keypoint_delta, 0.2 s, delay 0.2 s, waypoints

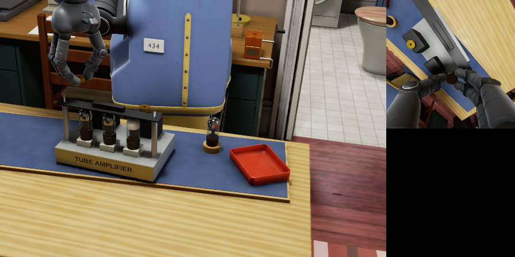R -244 502 1140, 0 100 0, -81 0 -59, 15, tips 0 -19 176, 15 18 177, -15 18 177. Camera 725, 2 49 87, 100 -5 0

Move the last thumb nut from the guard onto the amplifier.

R540540540493500481507500519t500513495i500491497m500491497
